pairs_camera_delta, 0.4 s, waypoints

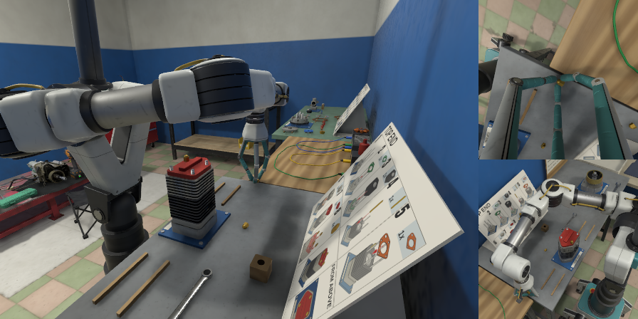R 55 68 858, 2 93 36, 89 15 -43, 11, tips 0 -10 198, 12 5 198, -12 5 199. Camera 392, -2 -93 -36

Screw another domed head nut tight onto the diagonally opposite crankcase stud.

position x=+5 y=-19 z=-18 rotation rx=+1.0 ry=+5.1 rz=+3.8 grip=-11 thumb thumb_x=+0 thumb_y=+0 thumb_z=+0 index index_x=-4 index_y=-1 index_z=-1 middle middle_x=+3 middle_y=+0 middle_z=-1
